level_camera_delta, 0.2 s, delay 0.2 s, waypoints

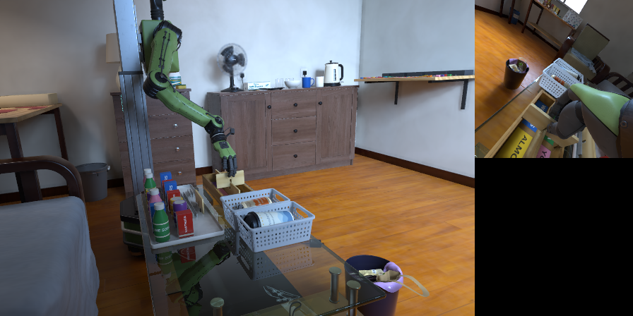R -45 377 1263, 3 100 -2, 41 -3 -91, 2, tips 15 38 124, 24 55 125, 6 53 124, -11 43 55. Base. Camera 903, -1 24 97, 100 4 0

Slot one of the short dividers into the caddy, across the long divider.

R500507498499500501498t501512496i499496499m499494497r500500500 B500500500
